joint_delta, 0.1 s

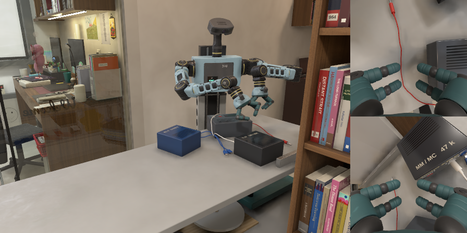R joints 68 8 -56 68 53 -67 145, 655 49 137, 48 45 -75, 2 -86 -50, 26, tips 19 -21 109, 19 21 109, -19 21 109, -19 -21 109. L joints 81 50 -77 119 -106 93 -22, 462 161 120, 26 1 -97, 1 -100 -1, 26, tips 19 21 109, 19 -21 109, -19 -21 109, -19 21 109. Torso joints 625. Base. Camera 1893 -429 559, -95 7 -30, 8 100 -2

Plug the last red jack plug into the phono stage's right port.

R488496530459520548482499t500500500i500500500m500500500r500500500 L495547501454450439395500t500501500i500499500m500500500r500501500 B500500500
